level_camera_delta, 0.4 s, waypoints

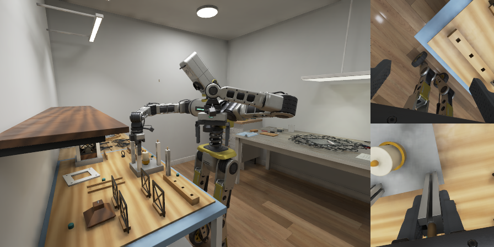R -278 332 947, 0 100 0, 55 0 -83, 22. L 110 194 680, 0 100 0, -92 0 38, 110. Base. Camera 486, 0 17 99, 100 1 0

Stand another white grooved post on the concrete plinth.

R500500500500500500520 L500500500 B500500500
